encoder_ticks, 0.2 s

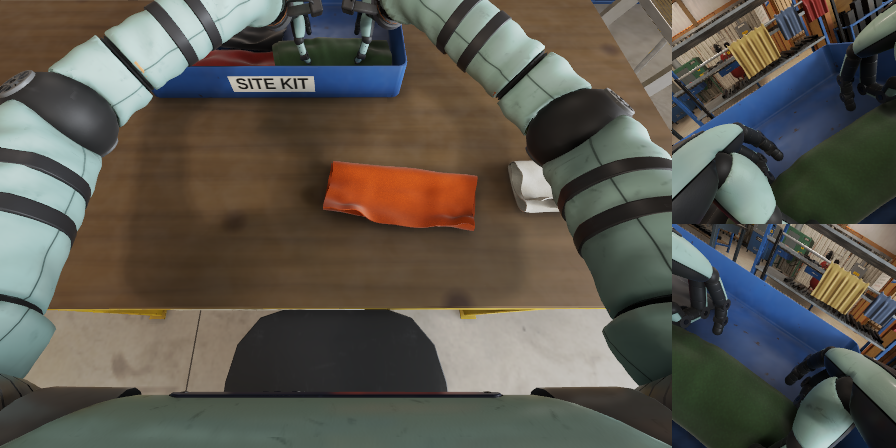R joints 83 30 -48 64 66 -71 73, 727 -45 32, 8 28 -96, 100 -1 8, 45, tips 13 0 101, 13 78 102, 5 36 63. L joints 86 35 -57 67 69 -67 77, 726 58 32, 10 -27 -96, -100 -2 -10, 45, tips 13 0 101, 13 -79 102, 6 -37 63. Torso joints 165. Base. Head 0 55. Camera 180 0 393, 37 0 -93, 0 -100 0
2991,2388,1503,2776,2799,1235,2875,45,13,0,101,13,78,102,5,36,63,3023,2449,1396,2810,2833,1291,2920,45,13,0,101,13,-79,102,6,-37,63,165,0,0,2048,2048,2673

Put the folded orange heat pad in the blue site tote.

2998,2381,1505,2757,2808,1234,2863,45,12,0,101,12,78,103,5,36,62,3032,2442,1397,2792,2848,1284,2908,45,13,1,101,13,-79,102,6,-37,63,165,0,0,2048,2048,2673
